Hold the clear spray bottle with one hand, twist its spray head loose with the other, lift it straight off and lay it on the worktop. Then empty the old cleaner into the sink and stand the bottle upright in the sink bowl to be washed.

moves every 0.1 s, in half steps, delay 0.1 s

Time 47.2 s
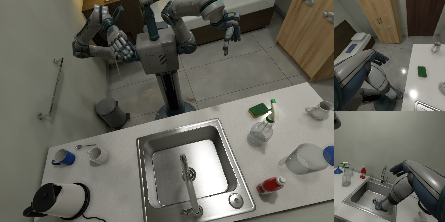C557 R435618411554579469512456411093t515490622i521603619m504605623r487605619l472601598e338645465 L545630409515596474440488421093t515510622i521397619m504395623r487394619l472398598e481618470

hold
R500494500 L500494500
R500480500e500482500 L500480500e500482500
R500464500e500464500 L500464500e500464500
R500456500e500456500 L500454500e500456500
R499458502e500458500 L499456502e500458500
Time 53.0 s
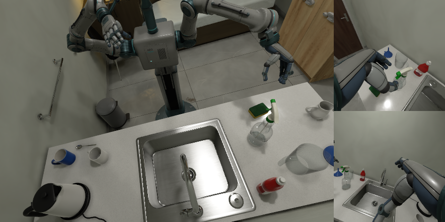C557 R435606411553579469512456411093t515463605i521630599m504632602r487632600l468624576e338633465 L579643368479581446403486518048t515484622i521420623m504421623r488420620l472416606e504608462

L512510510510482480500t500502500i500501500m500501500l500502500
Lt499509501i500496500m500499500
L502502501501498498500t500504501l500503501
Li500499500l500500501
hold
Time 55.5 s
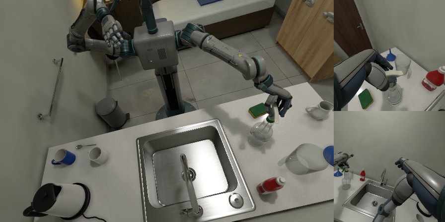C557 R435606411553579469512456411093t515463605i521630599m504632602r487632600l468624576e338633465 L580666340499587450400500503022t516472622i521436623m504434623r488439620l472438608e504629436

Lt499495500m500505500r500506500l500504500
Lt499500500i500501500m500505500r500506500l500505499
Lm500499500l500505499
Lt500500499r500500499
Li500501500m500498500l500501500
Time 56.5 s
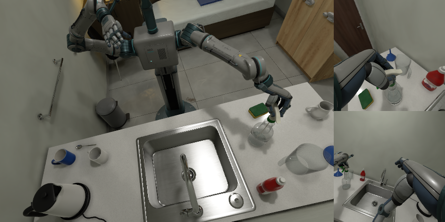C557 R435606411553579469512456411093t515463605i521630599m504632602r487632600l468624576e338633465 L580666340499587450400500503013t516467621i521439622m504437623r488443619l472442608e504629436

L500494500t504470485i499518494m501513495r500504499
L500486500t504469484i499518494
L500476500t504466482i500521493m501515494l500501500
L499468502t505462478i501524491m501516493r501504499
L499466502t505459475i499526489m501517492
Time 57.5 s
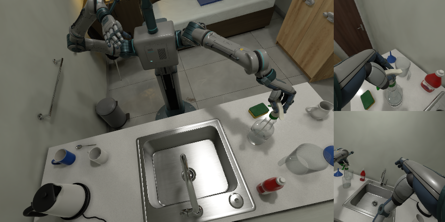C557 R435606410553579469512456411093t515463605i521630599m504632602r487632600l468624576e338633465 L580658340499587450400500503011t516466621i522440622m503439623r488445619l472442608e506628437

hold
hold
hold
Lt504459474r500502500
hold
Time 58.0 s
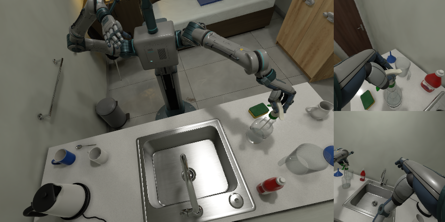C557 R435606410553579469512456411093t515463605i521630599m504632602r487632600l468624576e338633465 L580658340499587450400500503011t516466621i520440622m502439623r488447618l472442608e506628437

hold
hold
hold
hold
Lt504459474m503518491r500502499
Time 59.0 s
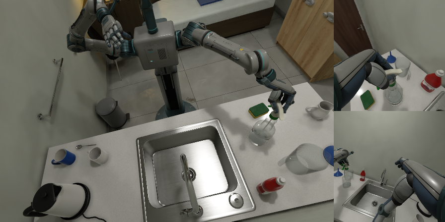C557 R435606410553579469512456411093t515463605i521630599m504632602r487632600l468624576e338633465 L580658340499587450400500503011t516466621i520440622m506439623r487446619l472442608e506628437

hold
hold
hold
hold
hold
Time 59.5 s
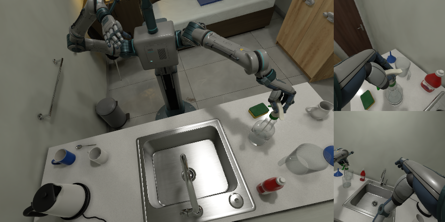C557 R435606410553579469512456411093t515463605i521630599m504632602r487632600l468624576e338633465 L580658340499587450400500503011t516466621i520440622m506439623r487446619l472442608e506628437

hold
hold
hold
Lt503459475r501503499
hold
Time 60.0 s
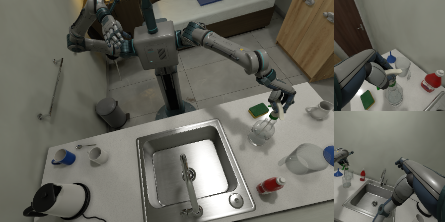C557 R435606410553579469512456411093t515463605i521630599m504632602r487632600l468624576e338633465 L580658340499587450400500503011t516466621i520440622m506439623r487446619l472442608e506628437

hold
L486496506500512500500
L471496512500524500500
L457492519500536500500
R499502502m500500501l500500501 L448492522500546500500
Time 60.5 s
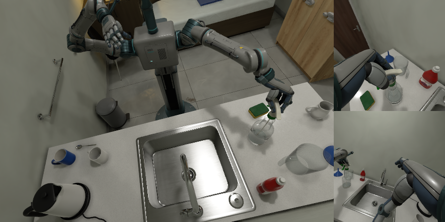C557 R435606410553579469512457411093t515463605i521630599m504632602r487632600l468624576e338633465 L577658341495587450401500511011t516466621i520440622m506439623r488446619l472442608e504624440

R504518495503498497500 L443492523500548500500
R509536484506498493500t500501500r500499501 L441496522500550500500e516456557
R514554473509496492500t500504503i500498502m500499501 L442496520502550501500
R518566468511494491500t499500500i500500501r500498502l501499501 L442496520502550501500
R518570468512494489500t500503503i500498502m500498502r500499501 L440494520499550502500
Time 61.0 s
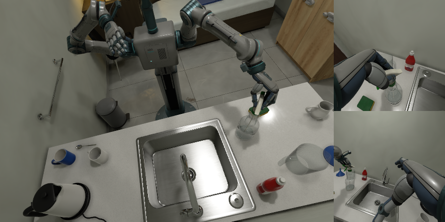C557 R437613407557578473513459409093t515464606i521630599m504632603r487632600l468624577e337636463 L562657347474587458415500553011t516466621i520440622m506439623r488446619l472442608e506612455

R517568470512496487500t499500500i499500500m500499500r500499501l501499502 L442494520499550502500
R517570470512496487500i500498501m500498501r500499501 L443494523500552500500
R518570468512496489500t500499499i500499500m500499500r500498501l500499502 L444496521500550500500
R518570466512494489500t500503502i500498501m500499501 L442496520500550500500
R518572466512494489500t500501500i500498502m500498502r500498501l500499502 L442498520502550501500
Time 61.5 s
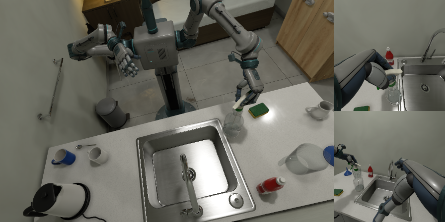C557 R443632399566573485513469406093t514465607i521628601m504629605r487630602l469622579e335644459 L545656353457587474448500586011t516466621i520440622m506439623r488446619l472442608e519608467

R518570468512496489500t500505503i500499501m500499500r500499501 L442498520502550501500
R517570470512496489500t500501500i500498502m500498502r500499502l501499501 L444498521500550500500
R518570468512496489500t500504503i500500501m500499501 L442498520500550500500
R518570468512496489500t501500500i500498502m500498503r500499502l501499501 L442500520500550500500
R518570468512494489500t501504503i500500501m500501500r500499501 L442502520502550501500
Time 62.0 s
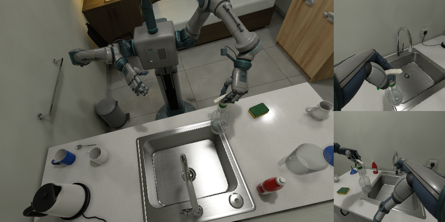C557 R448651390574567496515478404093t514469609i521626603m504627607r488628604l469621581e335651454 L528656360451587496493500600011t516466621i520440622m506439623r488446619l472442608e529611469

R518572468512494487500t500500499m500501500r500498501l500499501 L440502520502550501500
R516572467512496489500i500499501m500499501l500499501 L440502520502548501500
R516570467512496489500t499500500m500499500r500499501l500499502 L440502520500548500500e500516471
R518570468512496489500t501500500i500498502m500497502r500499501l501499502 L439500522500550500500
R518570468512496489500i500499500m500499500 L437502521502550501500
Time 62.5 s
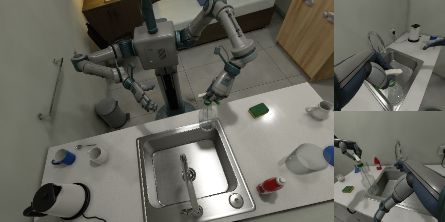C557 R454671381581559508518487403093t514470610i521625605m504627608r488626606l470619583e337657447 L512657366454587519539500592011t516466621i520440622m506439623r488446619l472442608e532616463

R518570468512496489500t501504503i500498502m500499501r500499501 L440502520502548501500
R518572468512496489500t500501501i500498502m500498503r500498501l500499501 L438502519500548500500
R518572468510496488500t500504503i500497502m500499501 L437502521500550500500
R517570470510496488500t500499500i500498501m500498502r500499501 L439504522500548500500
R514558473509496490500 L449504516500540500500
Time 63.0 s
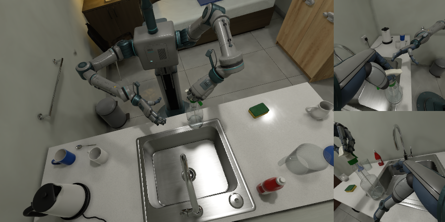C557 R459690372586548517522496403093t515473612i521622607m504624610r488623607l470618585e342666439 L495658372468587538577500564011t516466621i520440622m506439623r488446619l472442608e530621453

R512544481509496492500 L462500514502530501500
R507524492 L481498509502516501500
Lt503460475m499519490
hold
hold
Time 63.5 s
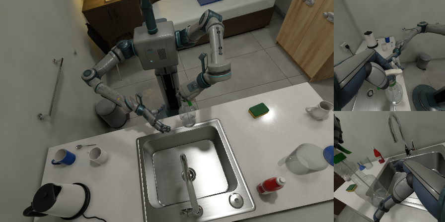C557 R462699368588542522525500403093t515472612i521621607m504623611r488623608l470617585e346675435 L487658375478587545589500545011t516466621i520440622m505439623r488446619l472442608e526624448

Lm502518491r500502499
R499500498
R514500502t500502503r500498501l501499502
R539504509t500505503i500498501m500498501
R557506513t500500501i500496503m500495503r500496503l501498503 Lr501504499
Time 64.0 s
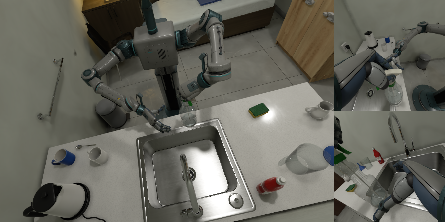C557 R463699368588542522524500403093t515472612i521621607m504623611r488623608l470617585e346675434 L487658375478586545589500545011t515466621i520440622m503439623r487446619l472442608e526624448

R563506512t500502501l501497503
R564506511t500508505i500498501m500498501e547452468
R563508512t500499500i501498502m500498502r500497502l500497503e546470472 Lr500500499
R560508516t500502501i501497503m500497503r500497502
R559506513t500500499m500496503r500495503l500495504
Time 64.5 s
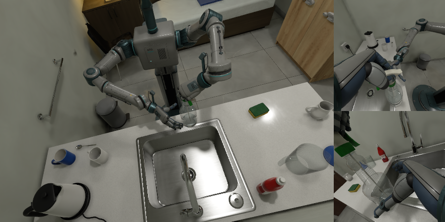C557 R479701372588543522525500403093t515479617i521617610m504618614r488619611l472613589e357666426 L488658375477586545589500545011t515466621i520440622m503439623r488446619l472442608e526623448

R552504509i500496503m500495503r500496503 L498498499t503460476r501505498
R543504511t500502500i500495503m500495503r500496503l500496503
R535504510t500503501r500497502
R525502507t500504502i500494503m500496503r500495503l500495504
Rt500504502i500495503m500496503r499495503l500495504
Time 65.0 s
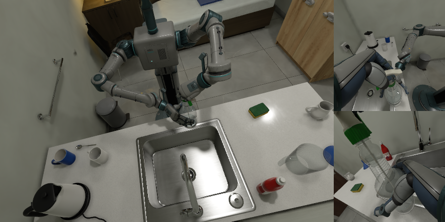C557 R493703375588542522525500403093t515480617i521610615m504612619r488613615l471608594e365675422 L487658375478586545589500545011t515466621i520440622m503439623r488446619l472442608e526624448

R502500501t500504502i500496503m500495503r499495503
Rt500504502m500495502r500495502l500495503
Rt500499499i500501499m500494501r500495501l500496503
Ri500501499m500495501r500495501
Rm500494500r500494500
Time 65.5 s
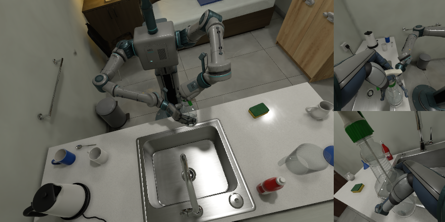C557 R494703375588542522524500403093t515485619i522607618m504604623r487605619l471600599e367676421 L487658375478586545589500545011t515466621i520440622m503439623r488446619l472442608e526624448

Rm500495500r500495500l501497501
Rt500499500m500496500r500501500l501497502
Rm500495500
Rm500495500r500502500l500502499
Rm500495500l500498501
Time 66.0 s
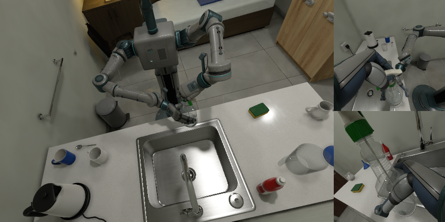C557 R494703375588542522524500403093t515482618i522607617m504597623r487602619l472596601e366676421 L487658375478586545589500545011t515466621i520440622m503439623r488446619l472442608e526624448

Rt500512504i499495502m500498501r500499500l500499500
Rt500532505i499486504m500493500r500496501
Rt502549502i499477505m500486500r500493502
Rt502545498i499477503m500480499r500492502
Rt502542496i499475503m500472496l500497501 Lt502460476m502519490r500503499
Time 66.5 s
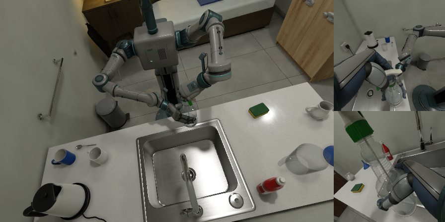C557 R494703375588542522524500403082t515500622i521600620m504595623r487600620l472596601e366676421 L488658375477586545589500545011t515466621i520440622m503439623r488446619l472442608e526624448

Rt502543493i499473503m500472495l500493503
R496500499499500498500r501495501l500493503
R488500497495500494500r500499500
R486502498493502494500 L500498500498496499500
R492502500495508496500 L500498500498488499500
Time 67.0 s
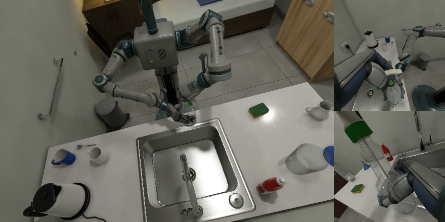C557 R493703375589541521524498403068t516506623i520590622m503587623r488593622l472589604e365678422 L488658375477586545589500545011t515466621i520440622m502439623r487446619l472442608e526624448

R496500501498512499500t499540493m502480497 L502498501500480500500
R499498502498514499500 L504496501500476500500l501503499
R500498500498516499500 L504496501498476499500t505459475i499523490r501506498
R499498502499516498500e505548510 L502498501498476499500
R499498502499516498500t500540492l500497501 L501498498499476502500t508458475i499520492l500502500
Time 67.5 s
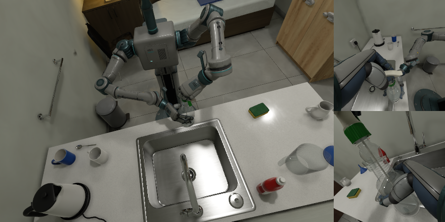C557 R492703374591541512515497401065t515507623i521589623m503585623r487594621l472588605e364687424 L488658376471587541581500559012t511468622i521443621m502439623r487443620l472441608e528620454

R500498500498518499500 L501498498499476502500t509456474i497516494m502518491r501506498l499502500
R500498500498520499500 L502498499498474501500
R499498502498520499500 L502498499498472501500t512454474i500515494m503515492r501505498l500510499e493474538
R499498502496520499500 L501496498498470501500t514452473i503514494m505513494r501504498l499512499
R499498502496522499500t506542492m502485496 L499496498498470501500t515451472i502512495m504511494l497512499
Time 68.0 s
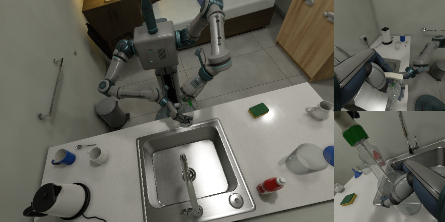C557 R492703374591541502503497400064t511505622i522586623m503583623r487594621l472589604e365693425 L488658376464586535569499573012t507473622i517449620m501442622r487443620l472433608e528615461

R498500499499520498500t507542492i499485500m501488497 L501498498498472501500t515451472m502512494r501505498
R500500500501516498500 Lt515451472r501507497
Rt507537493i498485500m500491498 Lt516451471
Ll498509499
hold
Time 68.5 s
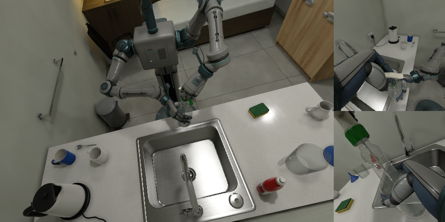C557 R492703374592540494495495400057t512510621i522585623m504579623r487594621l472593603e366696426 L488658376460586531559499581012t508473622i517449620m504443622r487443620l471436609e527612465

Rt507536493m500492498l500491503 L500496500496488501500t516451471l498507499
L500496500496486501500
R499498498
L501498498496488499500t517450470i502512495m500511494l498508499
hold
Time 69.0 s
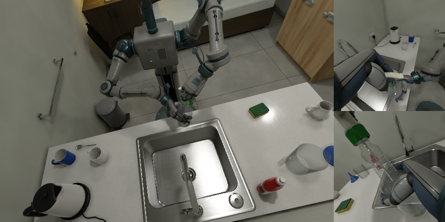C557 R492703374592540493495494400056t513511621i522585623m504579623r487594621l471592603e366696426 L488658376459586529557500582012t509473622i518449620m504443622r487443620l471435609e527612466

R497500497t508535493i497486500l500490503 Ll498510499
hold
L500498500498490501500t518450469m501510495
R504500499503512497500 L500496500498484501500l498507499
R508500500504518495500t508535493m500492499l501493502 L500496500498478501500
